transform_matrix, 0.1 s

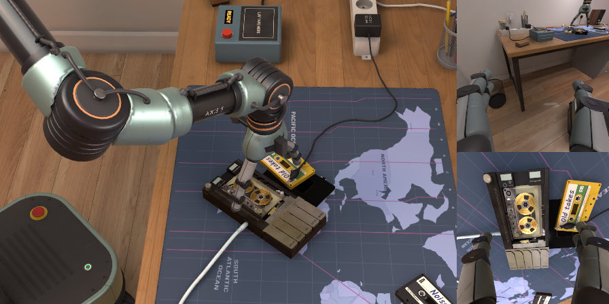R 353 -562 71, 0 0 -100, 100 9 0, 126, tips 0 -75 146, 12 74 147, -12 74 146. L 503 355 78, 33 -90 -28, -94 -33 -4, 126, tips 0 75 145, 12 -74 147, -12 -74 147. Camera -249 -1206 1137, 42 52 -75, 75 -66 -4
right matrix: -0.086 0.996 0.004 0.353 0.996 0.086 -0.002 -0.562 -0.002 0.003 -1.000 0.071; gripper: 0.126; thumb: 0.000 -0.075 0.146; index: 0.012 0.074 0.147; middle: -0.012 0.074 0.146
left matrix: 0.051 -0.943 0.328 0.503 -0.275 -0.329 -0.903 0.355 0.960 -0.044 -0.277 0.078; gripper: 0.126; thumb: 0.000 0.075 0.145; index: 0.012 -0.074 0.147; middle: -0.012 -0.074 0.147

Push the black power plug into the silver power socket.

right matrix: -0.056 0.998 0.007 0.355 0.998 0.056 0.001 -0.562 0.000 0.007 -1.000 0.072; thumb: 0.000 -0.073 0.146; index: 0.012 0.072 0.147; middle: -0.012 0.072 0.146
